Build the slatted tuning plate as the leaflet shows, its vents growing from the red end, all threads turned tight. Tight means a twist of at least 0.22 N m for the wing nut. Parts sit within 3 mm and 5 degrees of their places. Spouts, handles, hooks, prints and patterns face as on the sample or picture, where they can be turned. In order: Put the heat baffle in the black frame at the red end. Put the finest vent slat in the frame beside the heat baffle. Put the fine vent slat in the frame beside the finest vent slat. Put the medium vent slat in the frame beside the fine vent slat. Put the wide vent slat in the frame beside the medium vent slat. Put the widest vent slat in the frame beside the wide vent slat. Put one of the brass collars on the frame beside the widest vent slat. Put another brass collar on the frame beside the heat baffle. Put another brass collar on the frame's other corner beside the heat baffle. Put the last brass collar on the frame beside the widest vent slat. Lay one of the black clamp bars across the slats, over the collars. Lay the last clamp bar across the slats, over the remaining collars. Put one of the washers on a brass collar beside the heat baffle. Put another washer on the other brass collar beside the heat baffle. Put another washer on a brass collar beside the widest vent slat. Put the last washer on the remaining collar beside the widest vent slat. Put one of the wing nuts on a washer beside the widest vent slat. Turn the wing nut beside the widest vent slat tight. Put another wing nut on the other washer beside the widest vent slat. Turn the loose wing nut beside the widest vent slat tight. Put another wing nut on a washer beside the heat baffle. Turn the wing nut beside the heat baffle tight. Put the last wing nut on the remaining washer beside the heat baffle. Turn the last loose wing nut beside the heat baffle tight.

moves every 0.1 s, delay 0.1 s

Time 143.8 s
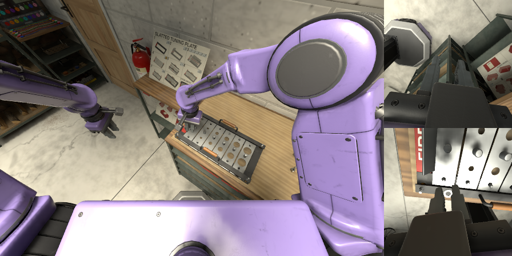C558 R490637334501600499596499473015e535527291 L409630324500600499503501600028e418511271 E500558

R459510502e492526518
R476515501501498501500e497522515
R489513501e501515511
R497508500
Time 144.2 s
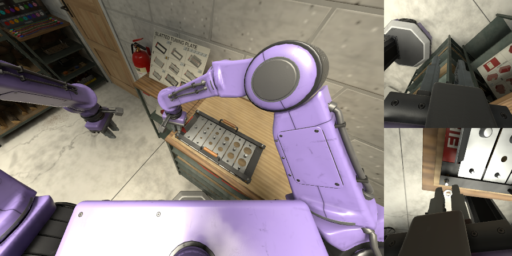C558 R479642335501600500597499475015e533535296 L409630324500600499503501600028e418511271 E500558

hold
hold
hold
hold
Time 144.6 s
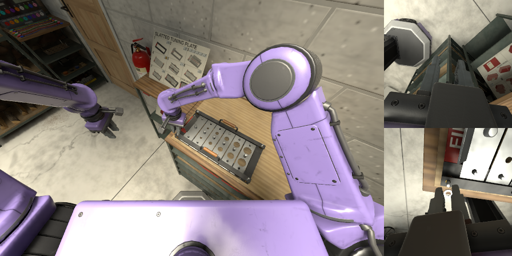C558 R478642335500600500597500475015e533536297 L409630324500600499503501600028e418511271 E500558

R501506500
R501511500499500500500e502509507
R501515499e503512509
R500514500e504512509
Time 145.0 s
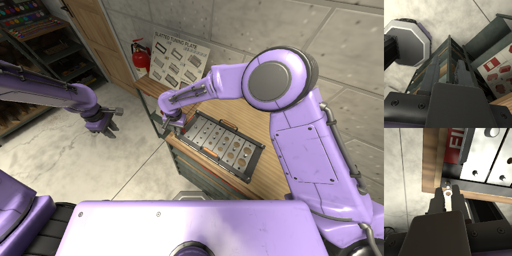C558 R478645335500600500597500475015e534539299 L409630324500600500503500600028e418511272 E500558

R500512500e503509506
R500509500e503508506
R500507499e504507505
R500507500e505507505
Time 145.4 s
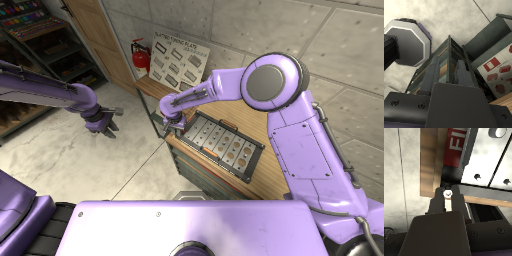C558 R478649335500600500597500475015e535542301 L409630324500600499503501600028e418511272 E500558

R500508500e504508505
R500508500e504508505
R500506500
hold
